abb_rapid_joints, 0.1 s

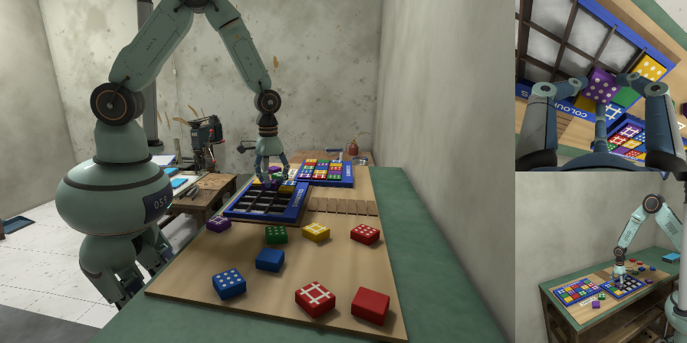R joints -20 29 119 -6 25 -64, 381 148 60, 0 0 -100, 0 100 0, 48, tips 0 -30 145, 29 15 146, -29 15 146. Torso joints 284. Base. Camera 600 -721 366, -27 92 -29, 96 27 -5
MoveAbsJ [-20.2,29.3,119.2,-6.3,24.6,-64.1], vmax, fine, tool0;
g_MoveTo 47.8;
Set_thumb [0.0,-29.8,145.3];
Set_index [29.3,15.5,146.0];
Set_middle [-29.0,15.5,146.1];
Set_torso [284.0];
Set_base [0.0,0.0,0.0];

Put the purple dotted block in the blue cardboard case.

MoveAbsJ [-20.2,29.7,118.9,-6.3,24.5,-64.1], vmax, fine, tool0;
g_MoveTo 33.3;
Set_thumb [0.0,-18.3,141.5];
Set_index [9.3,7.3,138.0];
Set_middle [-8.0,8.5,138.1];
